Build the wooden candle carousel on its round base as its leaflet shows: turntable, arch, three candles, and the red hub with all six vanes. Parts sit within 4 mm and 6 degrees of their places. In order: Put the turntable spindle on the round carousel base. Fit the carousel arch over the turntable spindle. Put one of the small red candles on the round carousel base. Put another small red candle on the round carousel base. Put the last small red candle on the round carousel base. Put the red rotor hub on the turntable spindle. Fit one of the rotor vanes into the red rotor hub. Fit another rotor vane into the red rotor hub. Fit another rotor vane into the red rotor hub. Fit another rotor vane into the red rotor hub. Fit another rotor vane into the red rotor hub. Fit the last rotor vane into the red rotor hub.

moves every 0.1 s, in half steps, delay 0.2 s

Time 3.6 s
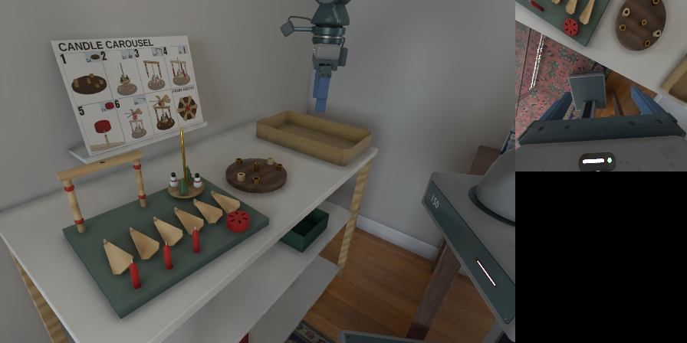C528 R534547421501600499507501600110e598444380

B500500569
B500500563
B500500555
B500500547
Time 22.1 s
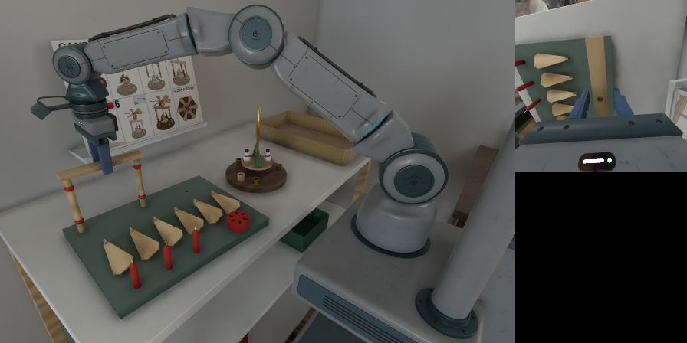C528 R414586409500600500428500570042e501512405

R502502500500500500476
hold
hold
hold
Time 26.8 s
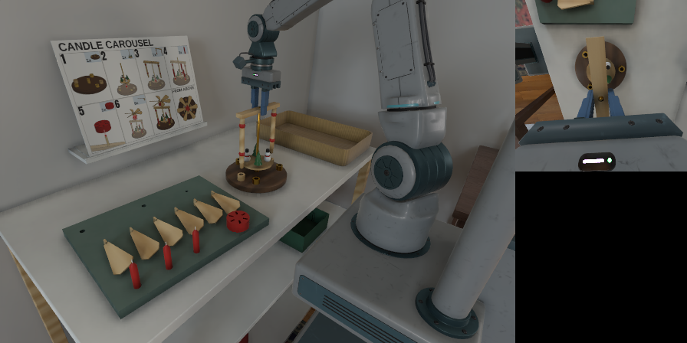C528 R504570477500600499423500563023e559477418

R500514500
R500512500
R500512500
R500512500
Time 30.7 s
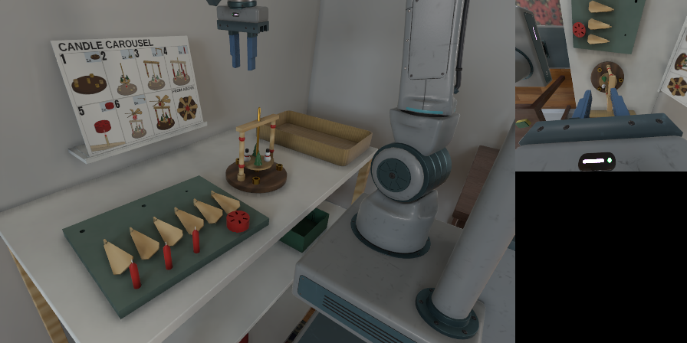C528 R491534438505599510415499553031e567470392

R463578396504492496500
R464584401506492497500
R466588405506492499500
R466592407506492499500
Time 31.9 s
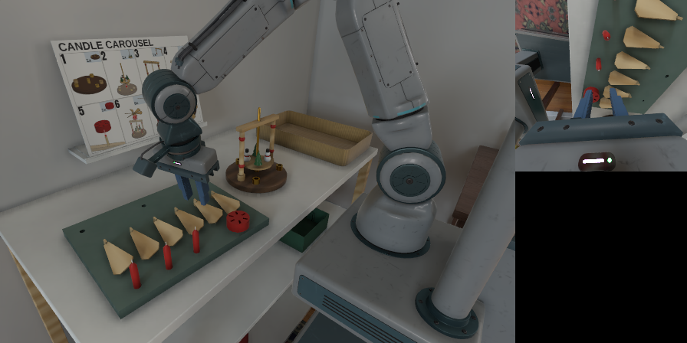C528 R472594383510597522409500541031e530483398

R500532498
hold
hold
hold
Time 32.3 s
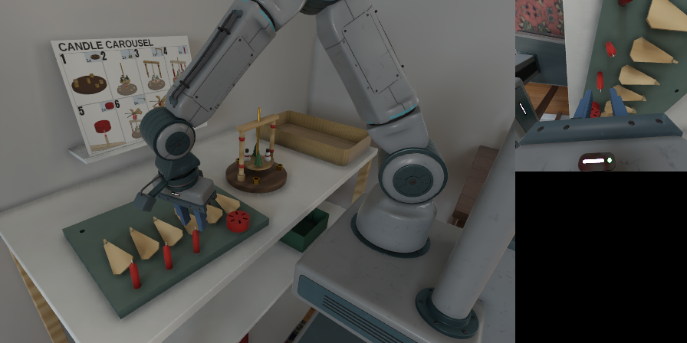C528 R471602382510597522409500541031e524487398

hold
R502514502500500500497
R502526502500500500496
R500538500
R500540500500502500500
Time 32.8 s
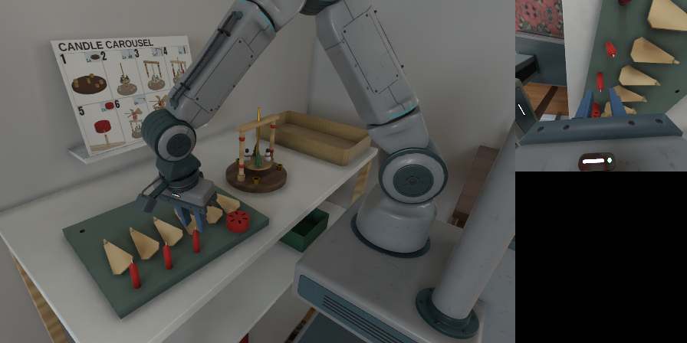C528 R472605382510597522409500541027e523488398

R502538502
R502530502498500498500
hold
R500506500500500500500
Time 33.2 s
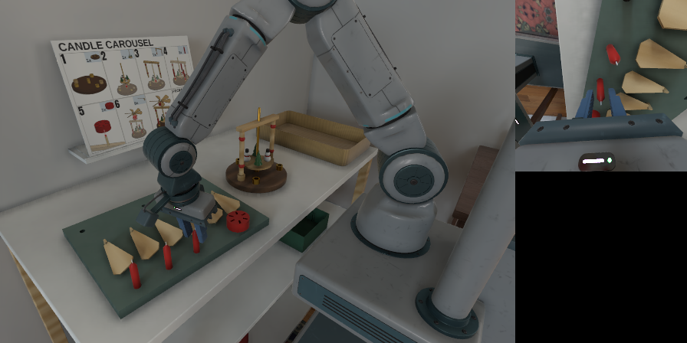C528 R472612382511597522409501541027e518491398

hold
R500502500500500500473
R500502500
hold
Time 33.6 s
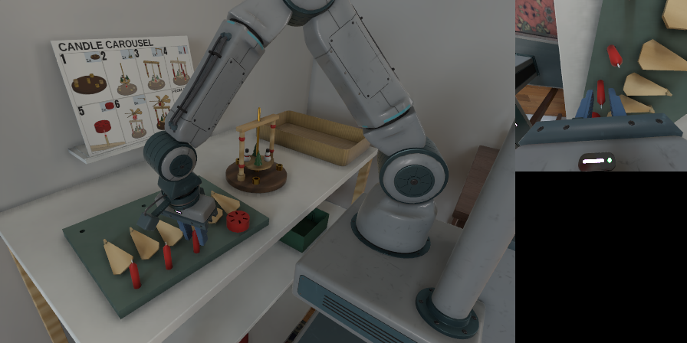C528 R472613382511597522409501541022e518492398

hold
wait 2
R500482500
R502462504
R510448523500496500500
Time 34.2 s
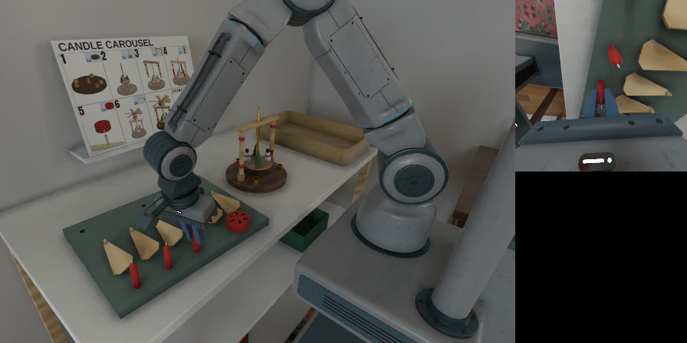C528 R472612382511597522409501541012e519491398

R520446544500490500500
R532446573502476500500
R542452596502464500500
R547462608502454500500
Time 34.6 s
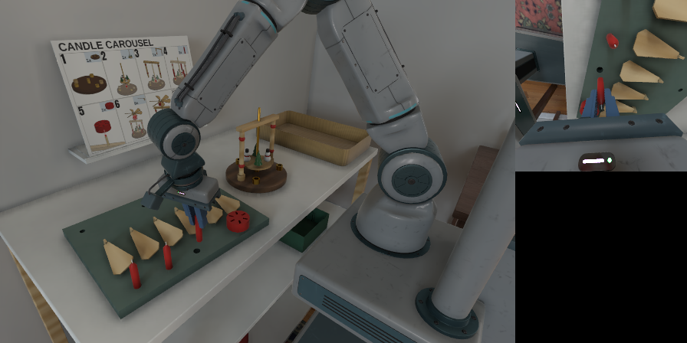C528 R475601389509597522407501536012e531483401

R547472612502450500500
R546480614502448498500
R548486617500448498500
R548494617500448498500
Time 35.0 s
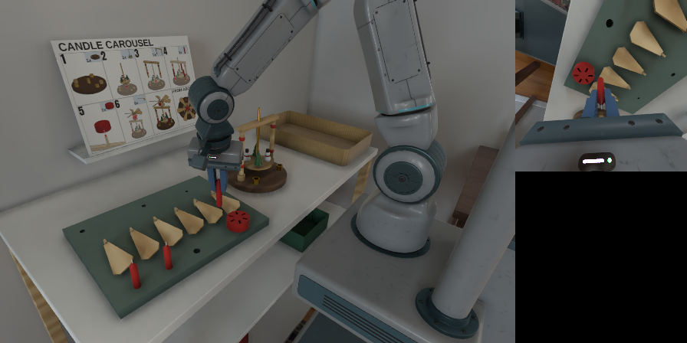C528 R484593412501597524400500503012e550475403

R548500615502446500500
R549508613502448500500
R549516613502450500500
R541530602500462498500
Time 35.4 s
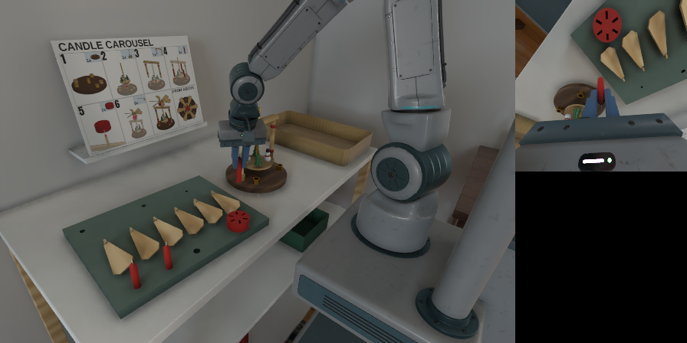C528 R495591437491597522407500464012e561473405

R535540585500474498500e515516561
R522542552502486500500e506516551
R510538523e495512532
R502526504e493506511
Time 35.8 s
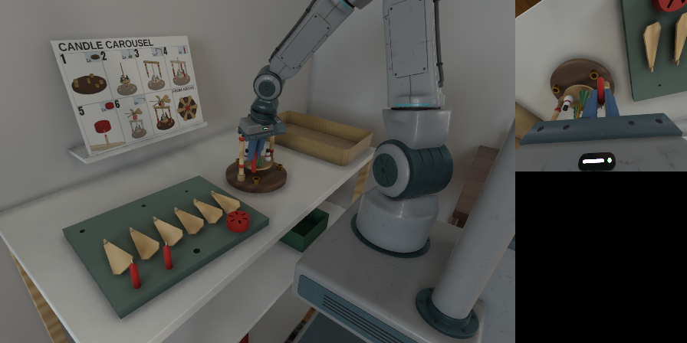C528 R503598457486597519418500443012e564477418

R500512500e498502500
Re502498496
hold
hold
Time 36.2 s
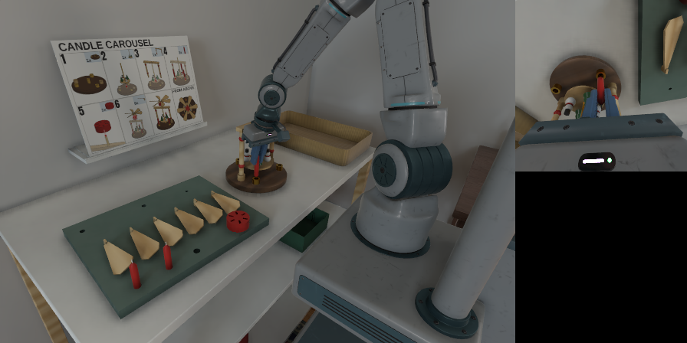C528 R504602458486597520419500442012e562478420

R500506498498500500500
R500510498496500500500
R500514498
R500514500
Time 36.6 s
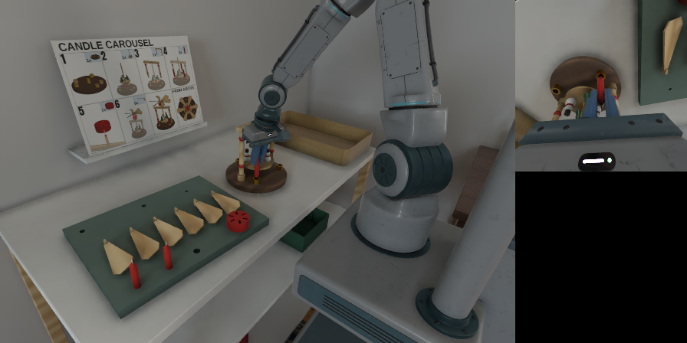C528 R504602458486597519419499442012e562478421

R500512498
R498512500
R500514500
R500514500
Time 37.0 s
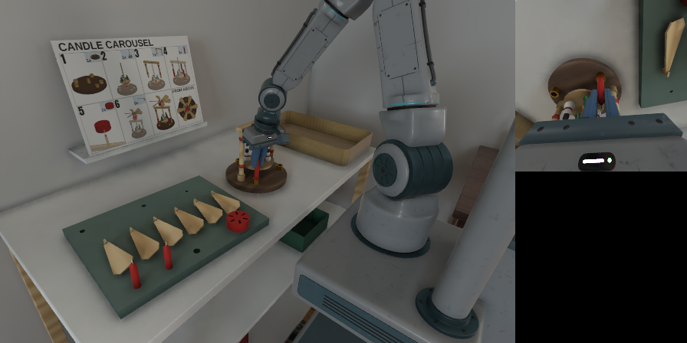C528 R504604458486597518419499442012e561479422

R500512498
R500512500
R500512500
R500512500
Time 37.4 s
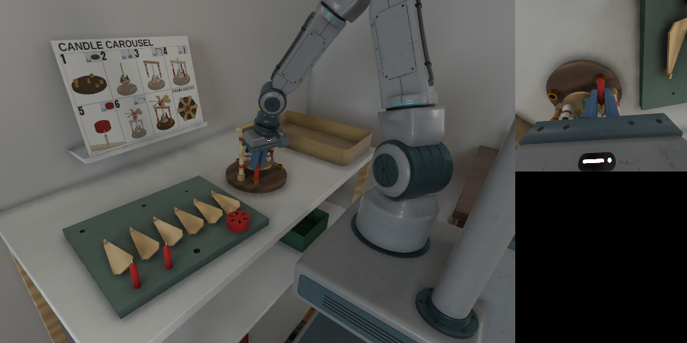C528 R504607458486597518419499442012e560479423

hold
R500506500
R500504500
hold
hold
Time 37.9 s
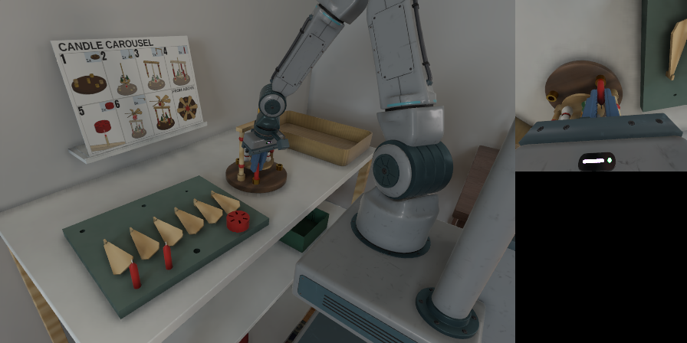C528 R504608458486597518419499442012e559480424

hold
hold
hold
R500504500500500500510
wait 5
R500480500
R500458500
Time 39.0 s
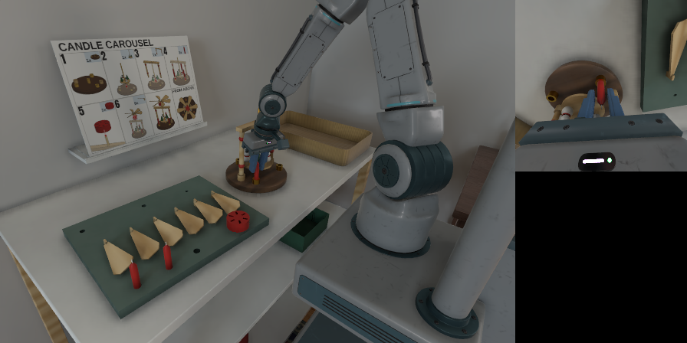C528 R504608458486597518419499442022e559480424

R498438496500502500500
R493430485500506500500
R479422462500518500500
R465420435502534500503
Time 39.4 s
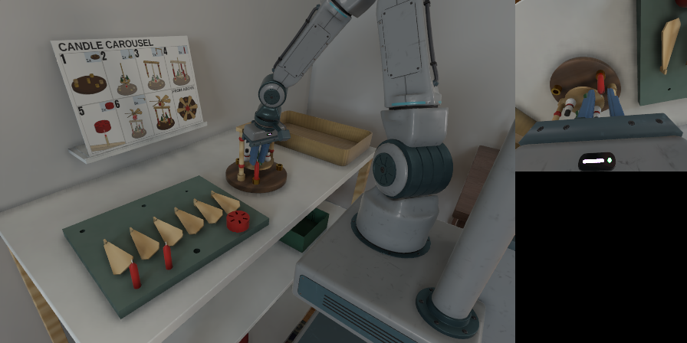C528 R504597457486597519418499443022e565475416

R455430414502556502500
R450444401504572502500
R447460397504580502500
R447472395504580500503
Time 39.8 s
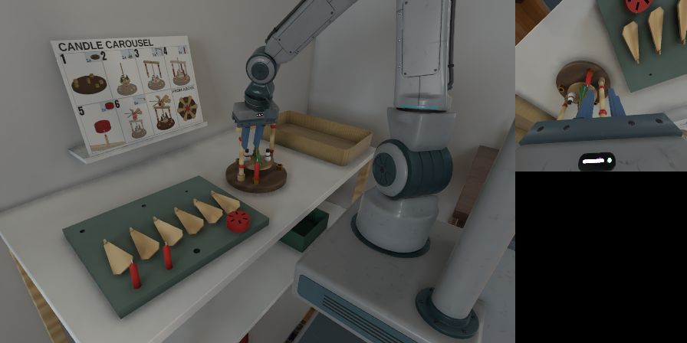C528 R496581442492597523404499471025e565471399

R445484393502582500500
R444494387502584500500
R444504385502584500500
R444512383502584498500
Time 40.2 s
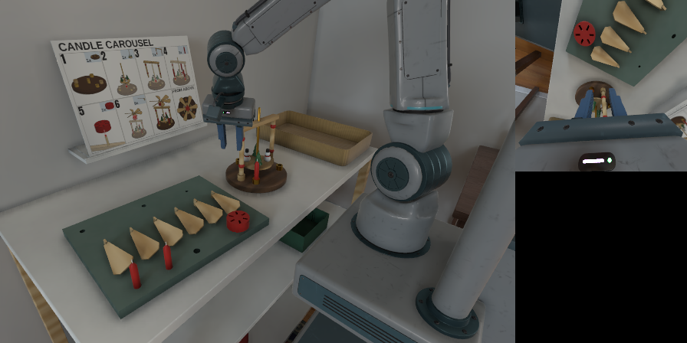C528 R485575419508596527405500530028e553474402

R444522385502586498500
R444534385500584498500
R448548387500580498500
R449560393500576496500
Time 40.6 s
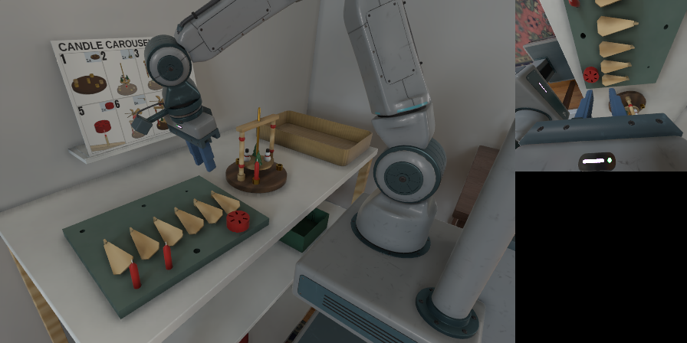C528 R472578394525595519440500580028e531484403

R456576410498560498500
R464586431498538500500
R479576460498520502500
R491560485e474528504
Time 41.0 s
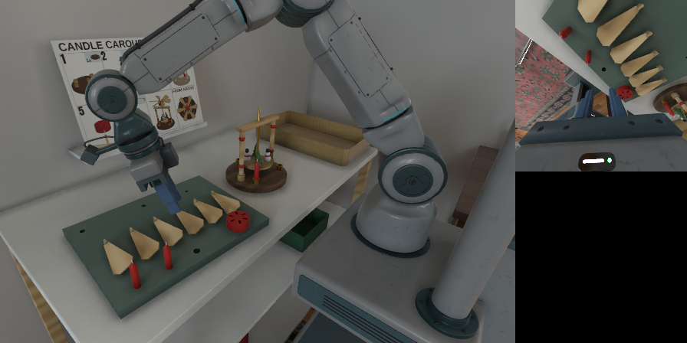C528 R462591373534594506485500599028e513496399

R498534500
hold
R500502500500500500500
hold
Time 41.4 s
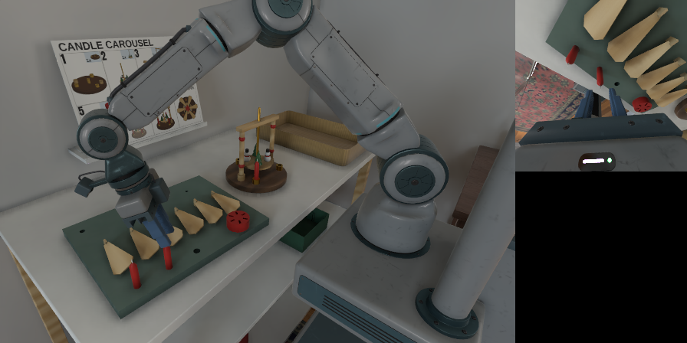C528 R460602369534594503490500600028e509501399

hold
R500514500
R500528500
R498540500
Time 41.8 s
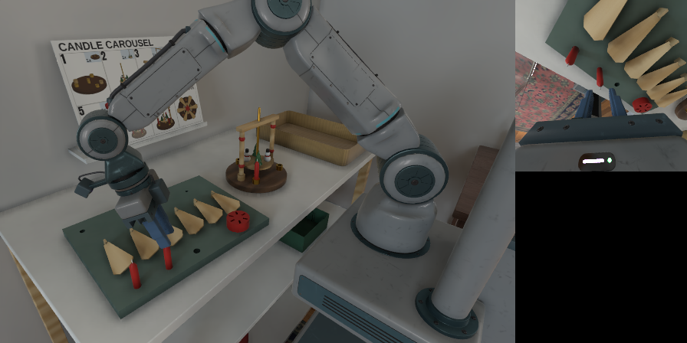C528 R460602369534594503490500600028e508501399

R498542500500500498497
R500540500
R498532500
R500518500
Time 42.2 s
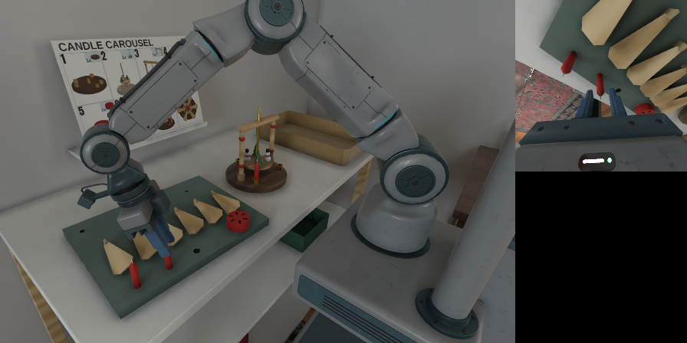C528 R460610369535594503490500600025e505505399

hold
hold
R500502500500500500475
hold
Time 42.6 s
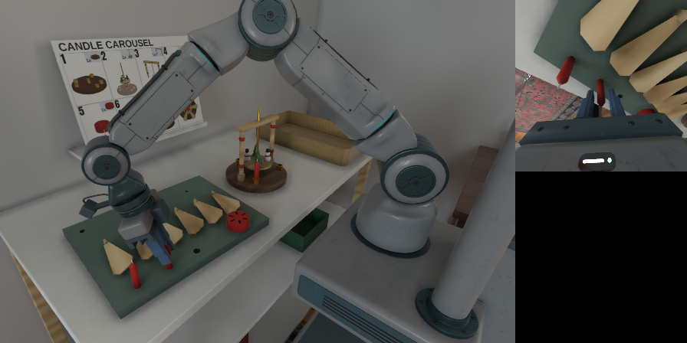C528 R460613369535594503490500600025e504506399

hold
hold
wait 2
R500480502
R500454504
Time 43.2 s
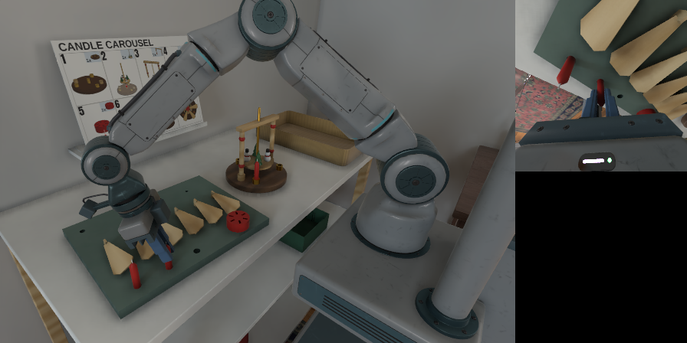C528 R460613369535594504490500600012e504506399

R499426514
R495412532
R493416564
R494434594
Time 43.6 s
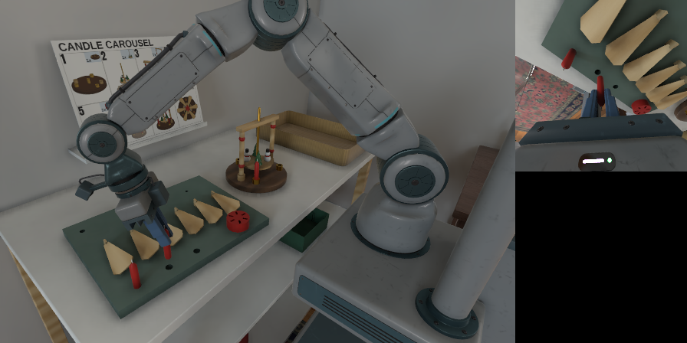C528 R459598372535594503490500600012e510500400

R498456618
R505474629e532486551
R511486633502500500500e532490553
R517494634
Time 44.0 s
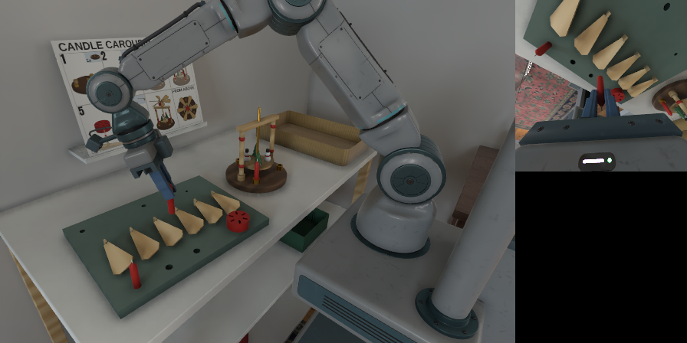C528 R459587396535594503490501600012e517495409

R521500632
R525504633
R531506633
R535508629
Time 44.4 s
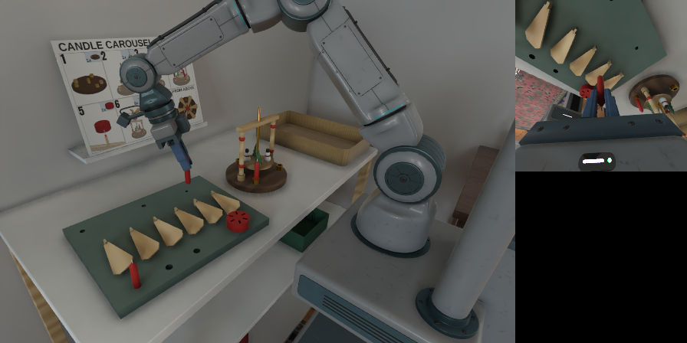C528 R463586424535594503490500600012e523495419

R537510630
R539514628
R545516626e528512551
R549516625
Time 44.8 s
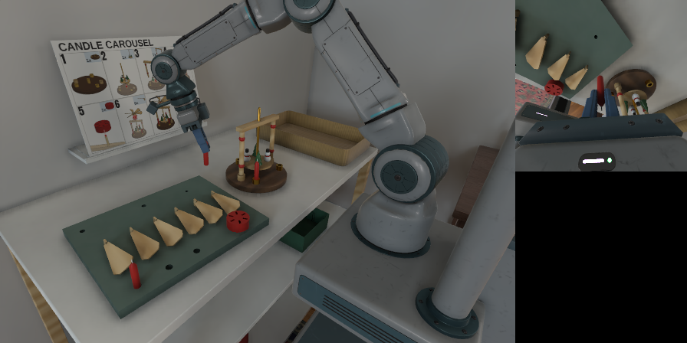C528 R471588452535594503490500600012e528496429

R554518623
R558526615
R559532601
R555540583
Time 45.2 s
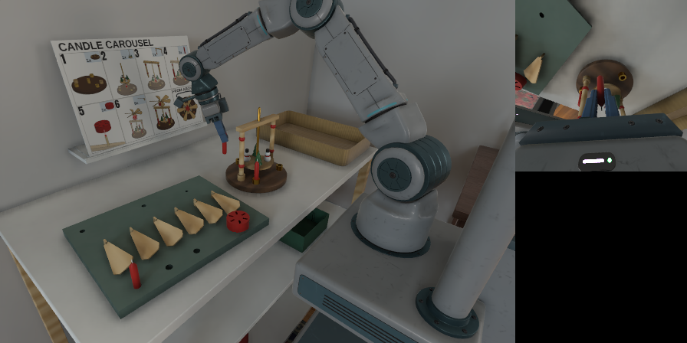C528 R482592478534594503490501600012e533500440

R538544549
R518542520
R506526505
hold
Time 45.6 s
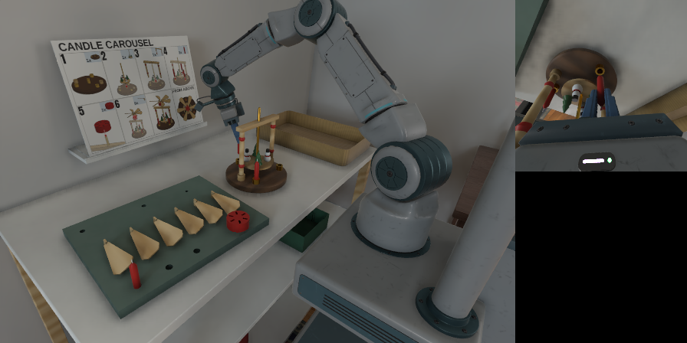C528 R491601490534594503490500600012e536504446

hold
hold
R498504498
R496508498
R496510498
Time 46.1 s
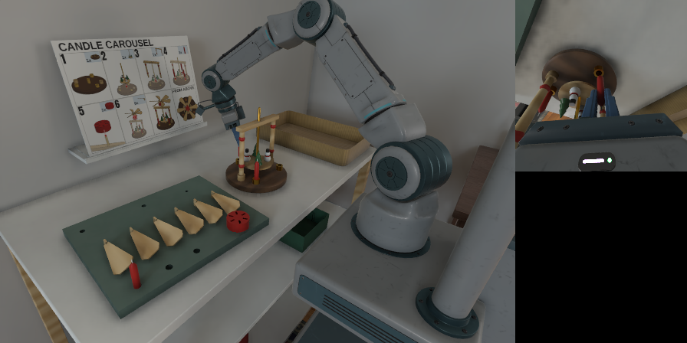C528 R491602490534594503490500600012e536505446

R496512498
R498512498
R498512498
R500512500
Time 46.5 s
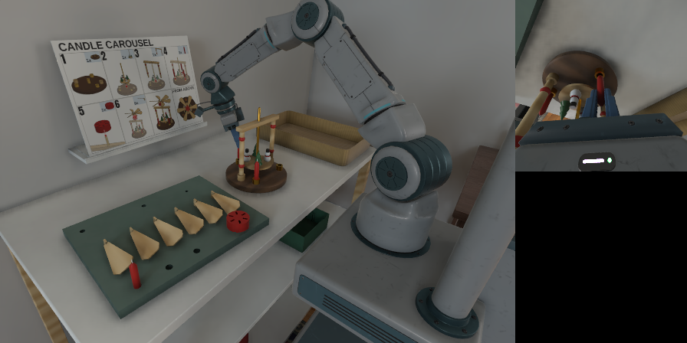C528 R490604490534594503490500600012e535506446

R500514500
R500514500
R500512500
R500512500
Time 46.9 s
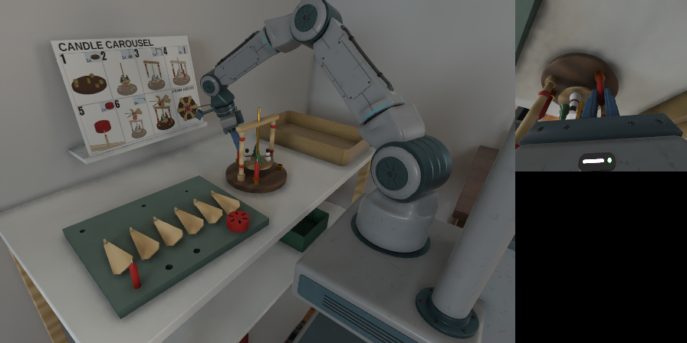C528 R490606490534594503490500600012e534507447

R500512500
R500510500
hold
R500504500
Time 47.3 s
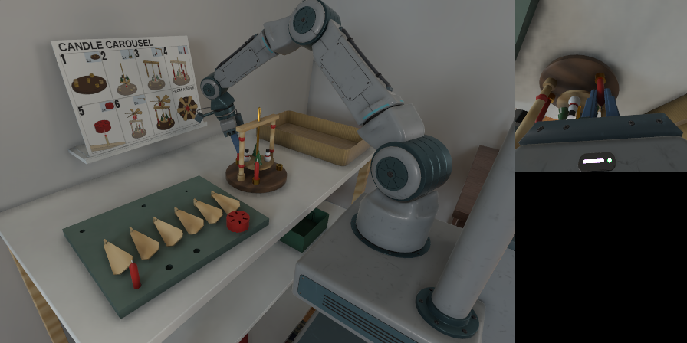C528 R490608490534594503490500600012e534507447

hold
hold
R500504500500500500510
hold
hold
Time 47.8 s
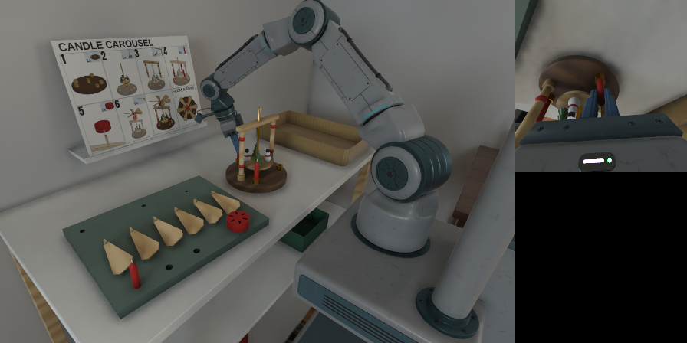C528 R490608490535594503490500600023e533508447

hold
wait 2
R502478498
R500456498
R497442494e517476487
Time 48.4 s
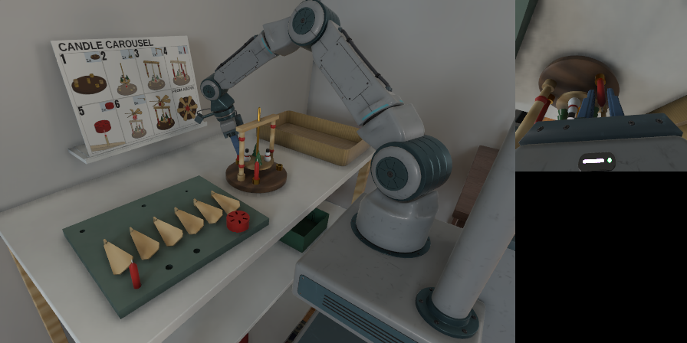C528 R490607490535594503490500600022e534507447

R487444487500502500500
R467452461500508500500
R446464427500516500503
R437478398498530500500
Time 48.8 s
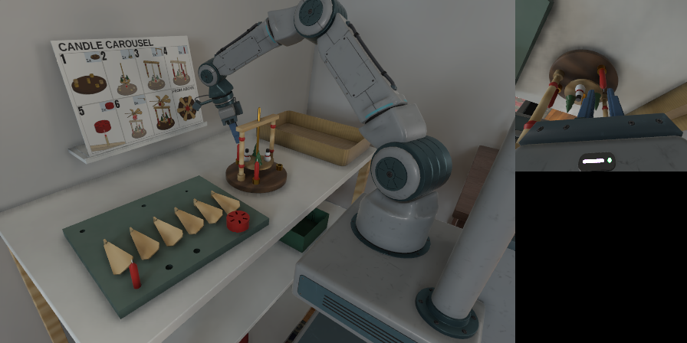C528 R487595486534594502493500600022e535502443

R436486384498544500500
R438490376500554502500
R441494370500558502500
R445498369498560500500
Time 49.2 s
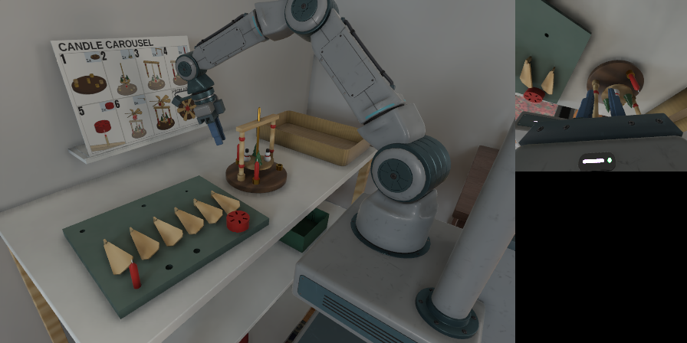C528 R473591462533594492522500597025e528500434

R447500369498562500503
R451500367498562502500e489482461
R455500366498562502500e493480459
R457504366498562502500e494480455
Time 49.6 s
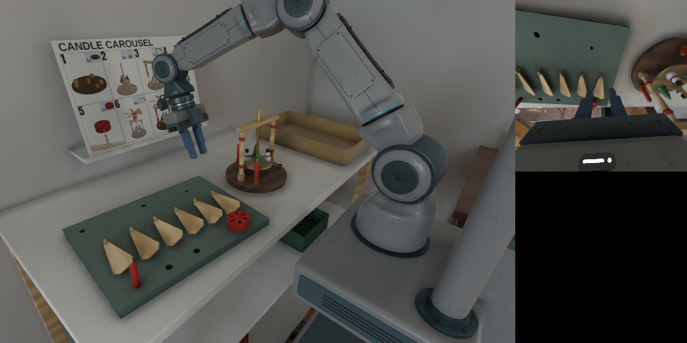C528 R462590433527594479563500578028e524498425

R458504364500562502500
R462504364498562502500
R466504365498562502500
R470508365498562500500
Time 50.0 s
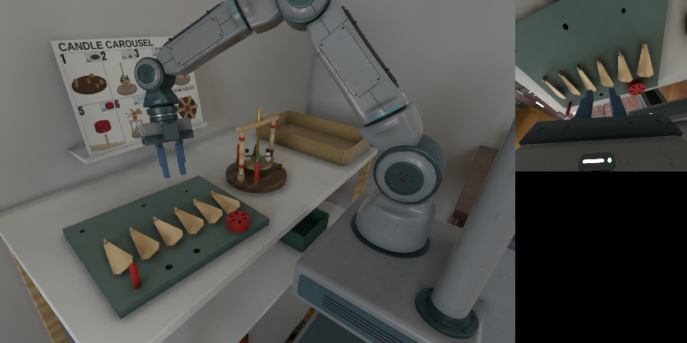C528 R453590404514594469591500542028e522493415

R474510363500560500500
R478514364500554502500
R485518368498544502500
R496526385498530502500
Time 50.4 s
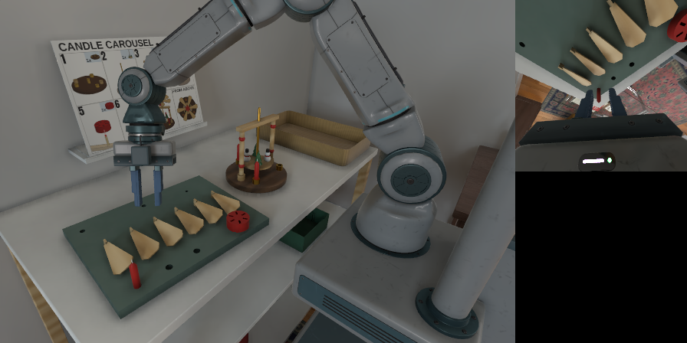C528 R447592375500594467600500500028e521490401

R504536412500518502500
R504542448
R502542478498502500500
R500528496
